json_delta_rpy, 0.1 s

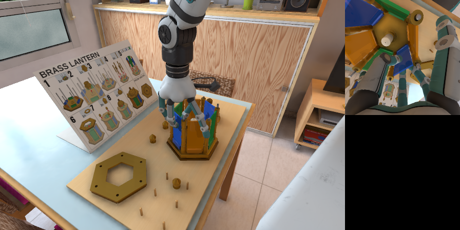R 499 17 135, -1 0 -100, 21 98 -1, 14, tips 0 -14 146, 99 -32 140, 10 12 147, -9 12 147, -99 -33 140. Camera 146 329 488, 63 -52 -58, -64 -77 -1

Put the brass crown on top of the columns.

{"arm": {"grip": 0.10, "index": {"index_x": 2.0, "index_y": -0.4, "index_z": -1.5}, "little": {"little_x": -3.8, "little_y": -0.6, "little_z": -3.6}}}
